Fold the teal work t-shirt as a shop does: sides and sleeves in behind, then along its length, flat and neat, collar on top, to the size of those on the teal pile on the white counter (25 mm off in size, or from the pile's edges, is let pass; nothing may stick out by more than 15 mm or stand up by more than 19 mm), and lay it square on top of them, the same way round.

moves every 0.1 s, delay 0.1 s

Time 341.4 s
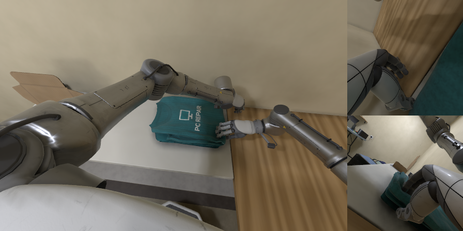C553 R561665342446584507416446502038t514524634i525578636m507579635r489579631e628602265 L581668390501591542405489528056t513485634i525413635m506413635r489413631e484580346 E520553

R501497497498500489500t499496500i500502499m500504500r500503500e508482506
R500496497499501490500t500498500i500500499m500501500r500501500
R500497497499501490500t499496500i500502500m500504500r500503500
R500497497499501490500m500502500
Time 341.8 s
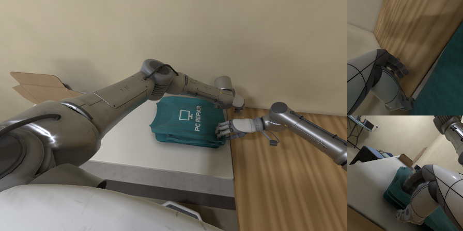C553 R562664341457590505410457504044t514521634i525581635m506582635r489581631e631596266 L581668390501591542405489528056t513485634i525413635m506413635r489413631e484580346 E520553

R500496497498501490500t499497500i500503500m500503500r500503500
R499496497498501490500t500497500i500502500m500502500r500503500
R499496497499502490500t499496500i500504500m500504500r500504500
R498496496499503491500i500504500
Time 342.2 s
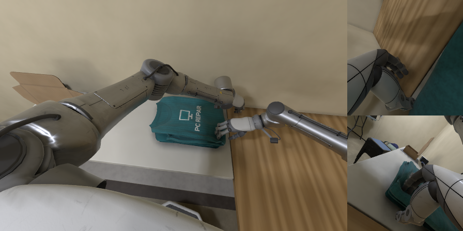C553 R563663340473596503404473508053t513517634i525585635m506587635r489586631e635587268 L581668390501591542405489528056t513485634i525413635m506413635r489413631e484580346 E520553

R498496495498504491500e504481507
R498496495498504490500
R499496496499504490500
R500497496499504492500m500499501
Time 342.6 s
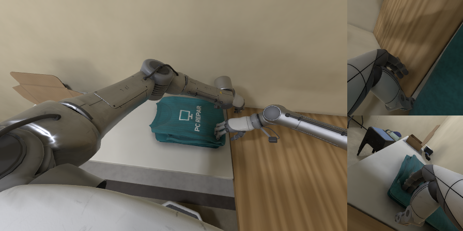C553 R563662339485599502402485513057t513515634i525588635m506589635r489587631e637581269 L581668390501591542405488528056t513485634i525413635m506413635r489413631e484580346 E520553

R503498496
R506499496m500498501
R507499496i500499501m500497500
R507500496i500498501m500496500
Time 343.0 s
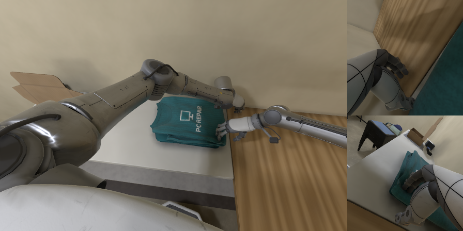C553 R565661338490599502402490516059t513515634i525589635m506590636r489587631e638577269 L581668390501591542405489528056t513485634i525413635m506413635r489413631e484581346 E520553

R506500497m500495499
R506500497i500497500
R507500497i500497499m500496499
R507500497
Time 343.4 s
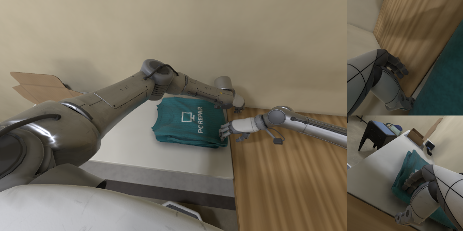C553 R569661337490599502402490516057t513515634i525588636m506587635r489587631e640577267 L581668390501591542405489528056t513485634i525413635m506413635r489413631e484581346 E520553

R507500498
R506501499
R506502499m500501500
R505503498
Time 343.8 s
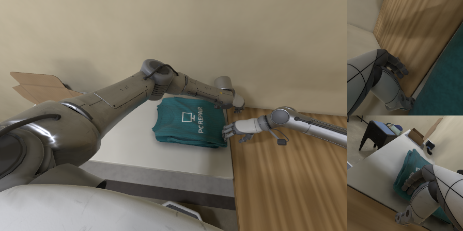C553 R572662336490599502402490516055t513515634i525586635m506585635r489587631e640577265 L581668390501591542405489528056t513485634i525413635m506413635r489413631e484581346 E520553

R505504498m500502500
R504504499i500501500
R502505499
R501506500e497503504
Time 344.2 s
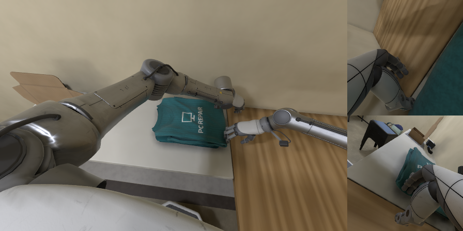C553 R574664336490599502402490516056t513515634i525586635m506587635r489587631e641578264 L581668390501591542405489528056t513485634i525413635m506413635r489413631e484580346 E520553

R501507500
R500505500
hold
R499500499
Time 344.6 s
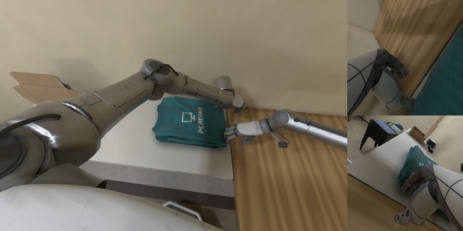C553 R575667336490599502402489516056t513515634i525586635m506587635r489587631e640579265 L581668390501591542405489528056t513485634i525413635m506413635r489413631e484580346 E520553

hold
hold
Rm500500501
hold
Ri500501501
Rm500499500
hold
Ri501500500
hold
hold
Rm501500500
hold
hold
Ri499500499m500501499
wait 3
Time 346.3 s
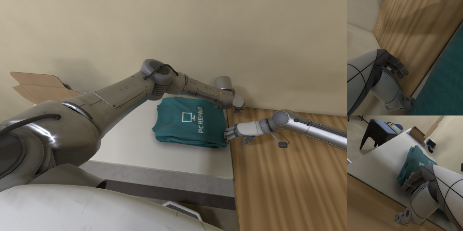C553 R575667336490599502402490516056t513515634i525587635m507587635r489587631e640579265 L581668390501591542405489528056t513485634i525413635m506413635r489413631e484580346 E520553

hold
L499498498
R501499499m499501501 L505497496
R505499499 L511495494
R507498498 L509492494499499500500
R508498498 L505488494
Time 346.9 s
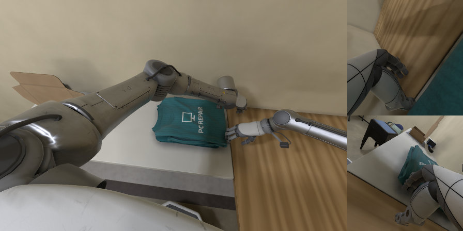C553 R577667336490599502402490516056t513515634i525587635m506588636r489587631e641579264 L585666389501591542404489527056t513485634i525413635m506413635r489413631e487580345 E520553

R507497499m500499500 L501481494498498500500
R506497500 L499476493497498501500
R506497501 L498474493497498501500e499482506
R506498503 L498474493497498501500e499482506
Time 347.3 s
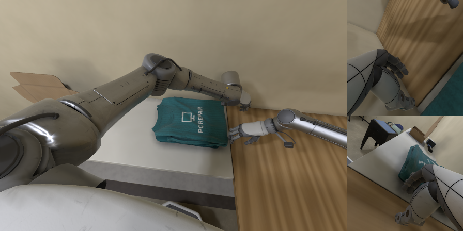C553 R580666336490599502402490516056t513515634i525587635m506587636r489587631e641578263 L586659387499592539404489526056t513485634i525413635m506413635r489413631e486576346 E520553

R505498506 L495474494497498500500e495483507
R504498507 L491475494497498500500t500498500i500502500m500502500r500502500
R503497508 L486475496497497500500t501495500i500505500m500505500r500505500
R501498507 L483475496496497500500t501492500i500508500m500508500r500509500
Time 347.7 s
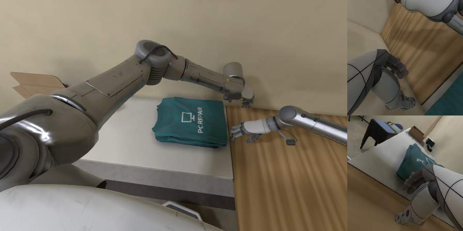C553 R583666338490599502402490516056t513515634i525587635m506587636r489587631e640579264 L583648385498594535403489523054t513485634i525414635m506414635r489414632e482568350 E520553

R500498504 L479474496496498501500t502490500i500510500m500510500r500505500
L477474496497498501500t500495500i500502500m500501500r500505500
L474475497497498500500t500501500i500499500m500500501r500502500
L472476498496497500500t500499500i500501500m500502500r500504500
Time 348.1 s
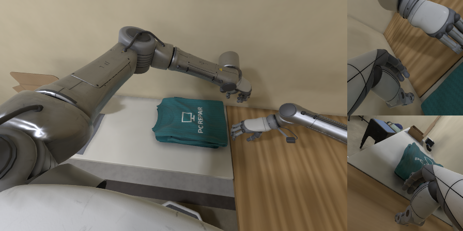C553 R584666340490599502402490516056t513515634i524587635m506587636r489587631e640579265 L575638383496595531402490520038t514476634i525422635m506422635r489422632e472561354 E520553

L472477499496497501500i500501500m500501500
L473478500496498501500t501489498i500505499m500503499e477482504
L473480500497498500500t500499500i500501500m500502500e479482504
R499499499 L473481500498498500500t500499500m500501500e478485503
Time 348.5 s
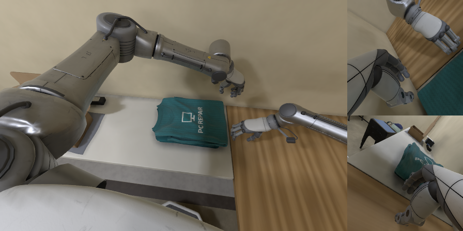C553 R584665340490599502402490516056t513515634i525587635m506587636r489587631e640579265 L562627383495597525402491516030t515471633i525425635m506424635r489425632e457551358 E520553

L473481500498499500500t500494499i500504500m500503500
L473482501498499500500t500501500i500500501m500501500
L473483501498499499500i500500501
L473483501498498499500t499505501i500499500m500499500
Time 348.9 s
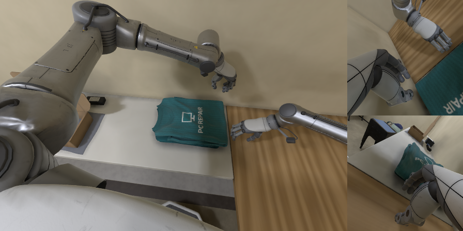C553 R584666340490599502402490516056t513515634i524587635m506587636r489587631e640579265 L551620383496597523401492515030t515471634i525425636m506426635r489425632e445546358 E520553

L473484501498498500500
L473485500498499500500
L474486500498499500500
L474488501498499500500
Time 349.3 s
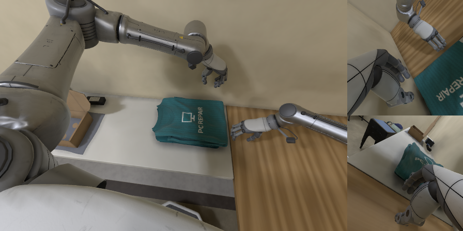C553 R584666340490599502402490516056t513515634i525587635m506587636r489587631e640579265 L541614384496598521401493513032t515474634i525426635m506425635r489425632e437543357 E520553

L475489501
L475490501499499500500e481491495
L476490502
L478491502498499500500
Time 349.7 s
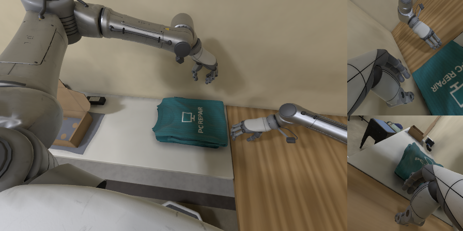C553 R584665340490599502402490516056t513515634i524587635m506587636r489587631e640579265 L529609385496598519401494512032t515474634i525425635m506425635r489425632e425538354 E520553

L479492501
L480493501499499499500
L481494501499499499500
L483495501
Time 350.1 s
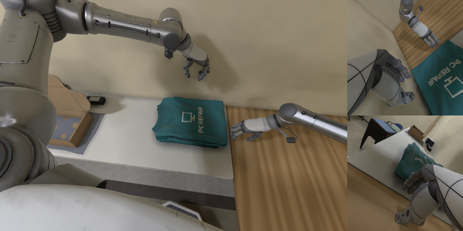C553 R584665340490599502402490516056t513515634i524587635m506587636r489587631e640579265 L521606385497598517401495510032t515474634i525425635m506425635r489425632e417536351 E520553

L490497500
hold
hold
hold
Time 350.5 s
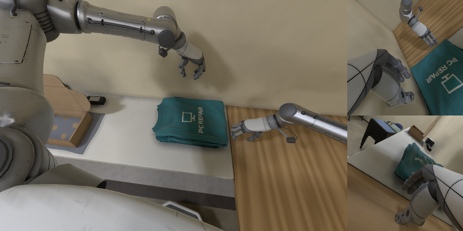C553 R584665340490599502402490516056t513515634i525587635m506587636r489587631e641579265 L518606386497599517401495510032t515474634i525425635m506425635r489425632e415536351 E520553

hold
R499499499500500501500t500502500i500498501m501498500r500498500 L495503497t500498500i500501500m500502500r500502500
R500499499500499502500t500501500i500500501m501499500r500496500 L490508496499500500500t501495500i500504500m500505500r500505500
R500500499501499502500t500507499i500496500m500498499 L486512495t501495500
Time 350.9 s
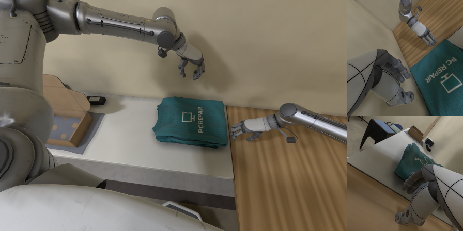C553 R584665340489599502402488516054t513516634i524586636m507586636r489586631e640580265 L517607385497599516401495510029t515472634i525427635m506427635r489427632e413537350 E520553

R500500499501500503500t500501500i500498500m500498500r500499500 L485514495t500499500i500499500m501500500
R500500498500500503500t500503500r500499500 L485515495499500500500t500494499i500502500m500501500
R500500498500499503500t500510499i500494499m500496500 L485516494498500499500t500499500i500501500e492505497
R499500498501499504500t500502500i500498500m500499500 L484518494t500497499
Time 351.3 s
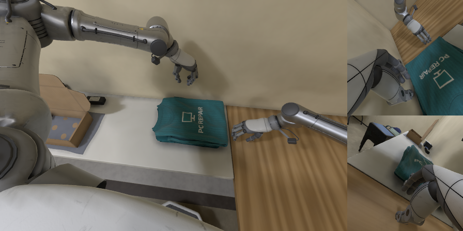C553 R584666340485599502402485515049t513519634i524584636m507584635r489584631e640581264 L511613383497599515401496510022t516467634i525429635m507429635r489430631e410539349 E520553

R499500498501500504500t500498500i501500500 L483519494499500500500t501490497i499506498m500504499
R500500497501500504500i500503500 L482520494499500500500t500499500i500501500m500501500
R500500497501499504500 L482521494499500500500t500495499i500503499m500502499
R499500497500499504500 L483523493499500499500t499507502i501498501m500498500
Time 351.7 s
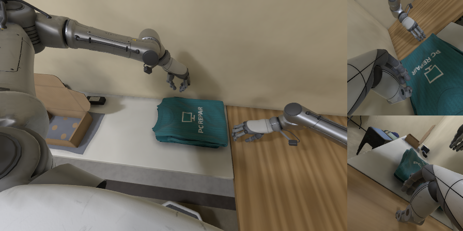C553 R584666339478597503403478514048t513519634i525583635m507583635r489583631e640584262 L503623381498599513401497511015t516463633i524432635m507432635r489430631e403543346 E520553

R499500497500499505500 L483523493498500499500
R499500497501499505500 L483524493
R499500496501499504500 L484524493499500500500m500500501
R499499496501500504500e498504501 L484524493498500500500
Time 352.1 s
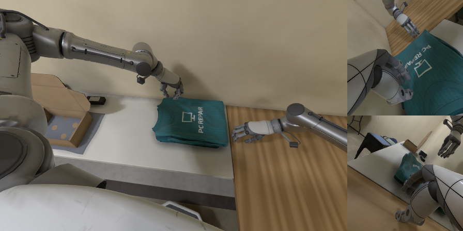C553 R583666338471596504405471512048t513519634i524583635m507583635r489583631e639587261 L496634378499599511401498511021t515468634i525431635m507430635r489430631e399547344 E520553

R499500496500500505500 L484525493498500499500
R499500496500499505500 L483525493498500499500
R498500496501499504500 L484524492e497508498
R498499496501499504500 L487523493498500500500e499510499
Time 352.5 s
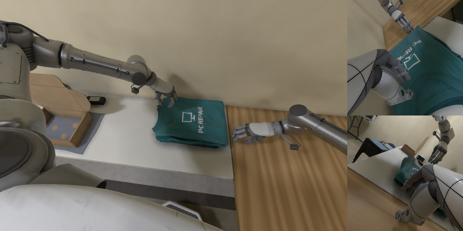C553 R583666337466594504407465511048t513519634i524583635m507583635r489583631e639589260 L490644376500600508401499511021t515468634i525431635m507431636r489430631e396551342 E520553

R498500495500500504500 L490523494e501514500
R498500496500500504500 L493522496499500500500e503515501
R498499496501499503500 L496522497499500499500e506513503
R495499496 L499520498e506512503
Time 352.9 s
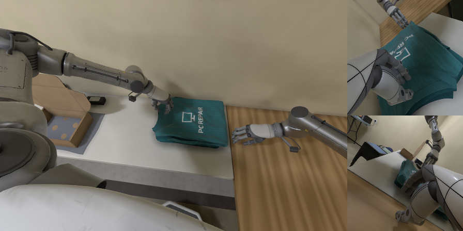C553 R581667336460591505409460510048t513519634i524583635m507583635r489583631e639591258 L486656374501600505401500511021t515468634i525431635m507431636r489430631e396557342 E520553

R493500495 L500518499500500500500
R492499495 L499517499
R493499496 L500515498
R496499497 L500508498
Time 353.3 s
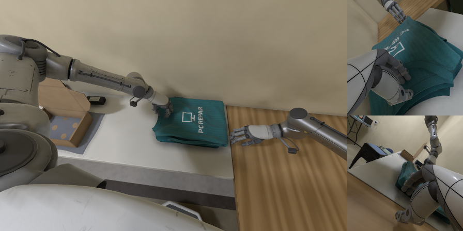C553 R579666334460591505409459510048t513519634i524583635m507583635r489583631e639591258 L486662374501600505401500511021t515468634i525431635m507431636r489430631e397561342 E520553

Lm500499500
L499505499t500499500i500498501
hold
R499499500
Lt500498500i500497501
R499499501 Lm500499500
hold
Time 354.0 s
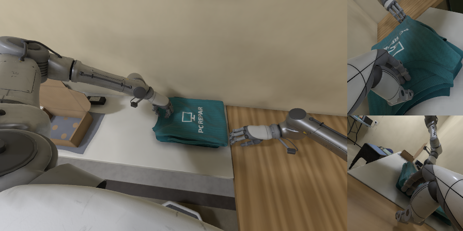C553 R578666334460591505409459510048t513519634i524583635m507583635r489583631e639592258 L486662375501600505401500511022t515469634i525432635m507431635r489430631e398562343 E520553

hold
Li500496501
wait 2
R497499500 L499503499t500498499
R495500500 L499502499i500496502
R494500500 Li500496502m500501500
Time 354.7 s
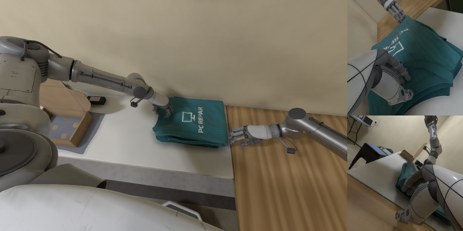C553 R577666335460591505409459510048t513519634i524583635m507583635r489583631e639592258 L486662375501600505401500511021t515468634i525431635m507430635r489430631e398562343 E520553

R494499500 Lt500499500
R495499500 Lt500500501i501495501
R495500500 Lt500501500i501494501
R495500500 Lt500501500
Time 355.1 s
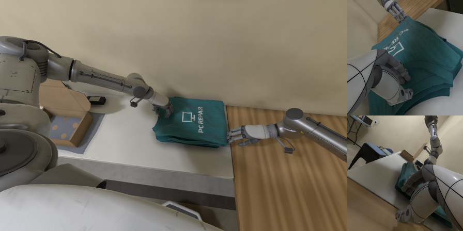C553 R575666335460591505409459510048t513519634i524583635m507583635r489583631e638592259 L486662374501600505401501511020t516467634i525432635m507431635r489430631e398562343 E520553

R495500500
R495499500
R494499500 Lt500501500i501494501
R494500500 Lt500502501i501493502
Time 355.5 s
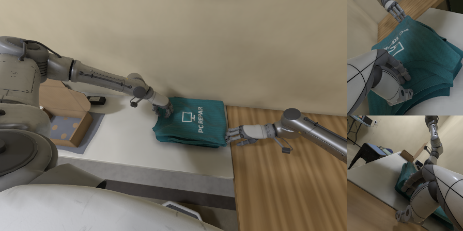C553 R573666335460591505409459510048t513519634i524583635m507583635r489583631e638593259 L486662374501600505401501511020t516467634i525432635m507431635r489430631e398562343 E520553

R495500500
hold
hold
R499500499
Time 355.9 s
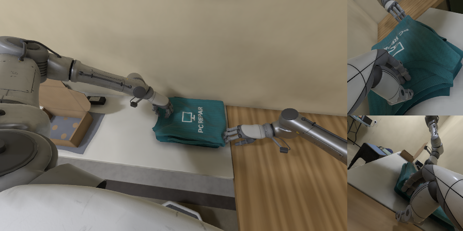C553 R571667335460591505409459510048t513519634i525583636m507583635r489583631e637593260 L486662374501600505401501511021t515468635i525431635m507431635r489430631e398561343 E520553

Ri501500501 Li501493501
hold
Lt500501500i501492501
hold
R500500499i500501500
Rm500501500
Lt500502500
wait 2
R503499498i500501499 Li500493502
R507498497e502496500
R509498496
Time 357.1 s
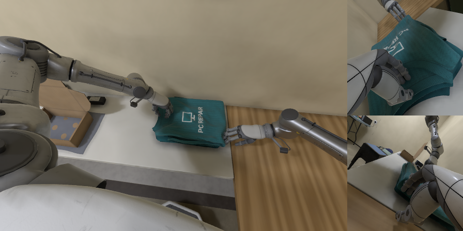C553 R572667335460591505409459510048t513519634i525583635m507583635r489583631e638592259 L486662374501600505401500511021t515468634i525431635m507431635r489430631e398561342 E520553

R509498496 Li501492502
R505499495i500499500
R502498494499501499500 L500501499
R500497492499501498500 L500495499
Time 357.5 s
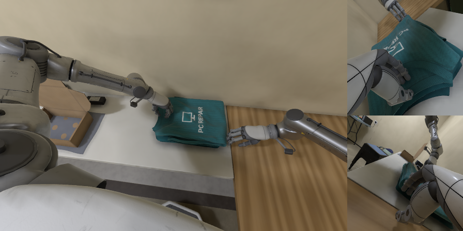C553 R575666333460591505409459510048t513519634i525583635m507584635r489583631e640591257 L486662374501600505401501511022t515469634i525431635m507431635r489430631e398561342 E520553

R499497490500501497500 L500488499
R497497488500501497500 L500481499t500499500i500499500
R497496486500501497500 L500477498t500499500i500505499
R497496484500501497500 L500475498i499507499
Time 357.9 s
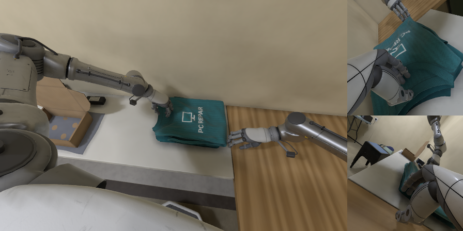C553 R575665329463593505408463512048t513519634i525583635m507584635r489583631e642589254 L486658374501600505401500511026t515469634i525424637m507431635r489430631e396559341 E520553

R497497483500502497500t500498500i500502500m500502500r500502500e507490492 L501474499501500500500
R496497483500502498500t499494500i500506501m500505500r500506500e506490494 L503474500502500501500
R497497483499501497500t499491500i500509501m500508500r500509500e506490493 L505473501i500501499
R497497484499501497500t498490500i500510500m500510500r500511500e505492494 L506471502502500501500
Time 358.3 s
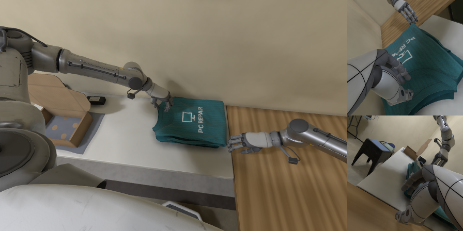C553 R574664322468595505407467514055t513515634i525587636m507587635r489587631e646583249 L487646375500600507401499511022t515468634i524430636m507431635r489430631e394551341 E520553

R496498485500501497500t498489500i500511500m500511500r500511500 L507470503
R495498486499502496500t498489500i500511500m500511500r500511500 L510470504502500501500
R494498488499502496500t498489500i500511500m500511500r500511500 L512471505502500501500e508486505
R493498489499502496500t498489500i500510500m500511500r500510500 L514472506502500500500e510487506
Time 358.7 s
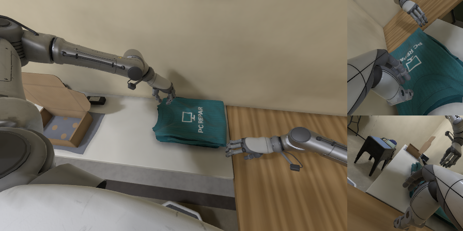C553 R572664316474596504405473517083t511502634i525601636m507601635r489601631e648579247 L490633377499599510401498511021t515468634i525431635m507431635r489430631e395545341 E520553

R492499489499503497500t498490499i499507500m500510500r500510500 L516472507502500500500
R491499490500503497500i500506499 L516473507502500501500
R490498490500502497500i500503499 L517473508502500501500
R490499491499502496500 L517476508
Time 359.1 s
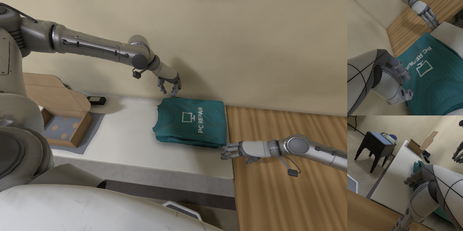C553 R569664313478597505405478521104t509491633i525611635m507612635r489612631e649576247 L496623380498599512401497511021t515468634i525431635m507431635r489430631e398541343 E520553

R490499492499502497500e500493507 L517478508502500500500
R490499493500502497500 L517480508502500500500
R491499494 L516482508502500500500
R492499494500501498500 L515484507
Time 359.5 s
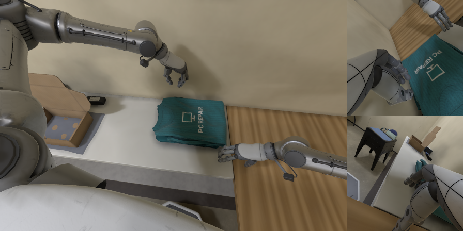C553 R565663309484599504404483524104t509490633i525609636m507612635r489613631e649573249 L504613384497599515401496511021t515468634i525431635m507431635r489430631e405538346 E520553

R492499494499501498500 L513486506501499501500
R495499496500501499500 L508491503
L502497500501500500500
hold
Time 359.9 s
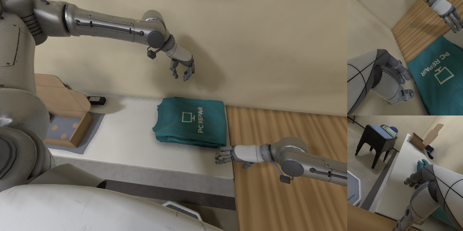C553 R563663308486599504404485525104t509490633i525609636m507612635r489613631e649574248 L509608387496599516401495510021t515468634i525431635m507431635r489430631e408537348 E520553

hold
R493500501500499499500 L499499499
R487501502500498499500
R484501503500498498500
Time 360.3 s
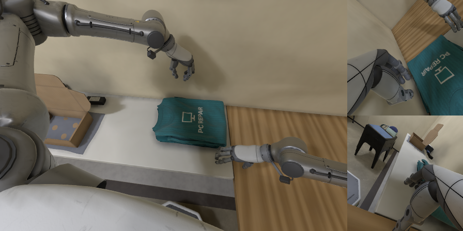C553 R561663308486599504404486524104t509490633i525609636m507612635r489613631e648576250 L509608387497599516401495510021t515468634i525431635m507431635r489430631e408537348 E520553

R482501503500497498500
R480501503499497498500
R478502504499497498500
R476503505500496498500
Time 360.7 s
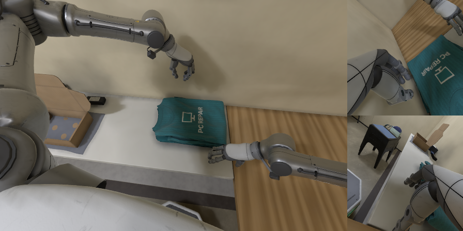C553 R554664310489599502403489520104t509490633i525609636m507612635r489613631e644581256 L508608387497599516401495510021t515468634i525431635m507431635r489430631e408537348 E520553

R476503506500495498500e486509524
R475503506500496497500e484508525 Le504498500
R475504506500496497500e483510524
R474504507500495498500
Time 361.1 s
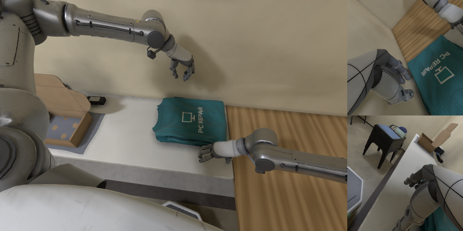C553 R543666313493600501401493514104t509490633i525609636m507612635r489613631e638585266 L509608387497599516401495510021t515468634i525431635m507431635r489430631e408536348 E520553

R474504507500495498500
R474505507500495498500
R474506507500494498500
R475506508501494498500
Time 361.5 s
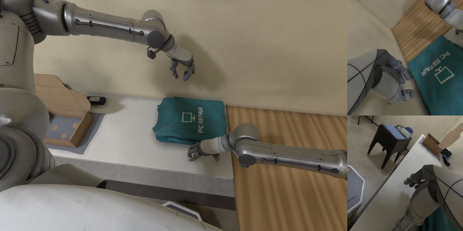C553 R532669316496600500400496506104t509490633i525609636m507612635r489613631e629589276 L509608387497599516401495510021t515468634i525431635m507431635r489430631e408536348 E520553

R477506508501495498500
R479505508500496498500
R482504508500496498500
R486503510500497499500
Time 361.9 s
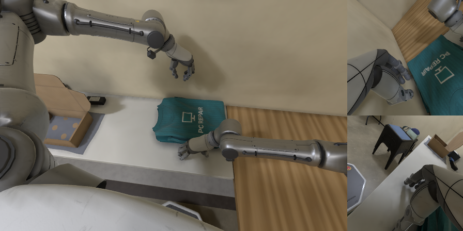C553 R524671320499600500400499500104t509490633i525609636m507612635r489613631e621591283 L509608387497599516401495510021t515468634i525431635m507431635r489430631e408536348 E520553

R490502511501498500500
R493502512501499500500
R495501511
R498501509
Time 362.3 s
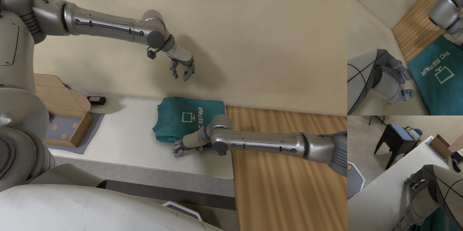C553 R518673325500600500400500496104t509490633i525609636m507613635r489613631e614591289 L509608387497599516401495510021t515468634i525431635m507431635r489430631e408536348 E520553

R500501506m499500500
R501500504
R502500504
R502500504m499499501
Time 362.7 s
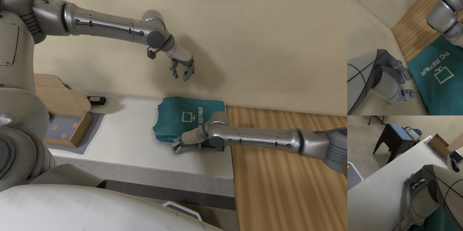C553 R518673328499600500400499496104t509490633i525609636m507613635r489614631e613591290 L509608387497599516401495510021t515468634i525431635m507431635r489430631e408536348 E520553

R502500504
R502500504
R502500504
R501500503m498498500r499499500
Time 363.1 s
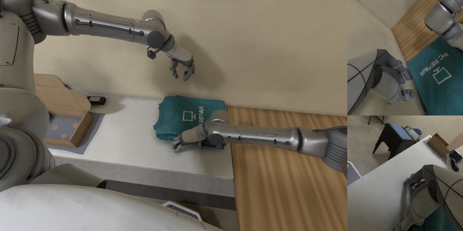C553 R518673330499600500400499495104t509490633i525609636m507614635r489614631e613590291 L509608387497599516401495510021t515468634i525431635m507431635r489430631e408536348 E520553

R501501503
R502501504m499498500
R502500504m499498501
R501500504r499500501
